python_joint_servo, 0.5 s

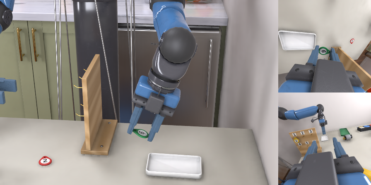R joints 28 21 60 87 -103 -100, 553 -217 192, 25 97 -2, 97 -25 0, 55. L joints -6 35 58 20 -96 -6, 615 87 105, -9 -33 -94, -22 -92 34, 39. Torso joints 748. Camera 1451 -13 590, -90 10 -42, 11 99 0
right.servo_j([0.481, 0.363, 1.040, 1.515, -1.791, -1.748])
right.gripper.move(0.055)
left.servo_j([-0.099, 0.608, 1.016, 0.342, -1.673, -0.107])
left.gripper.move(0.039)
torso.move(0.748)

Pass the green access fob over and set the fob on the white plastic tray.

right.servo_j([0.481, 0.363, 1.039, 1.516, -1.791, -1.748])
left.servo_j([-0.092, 0.586, 0.953, 0.019, -1.544, -0.129])
left.gripper.move(0.029)
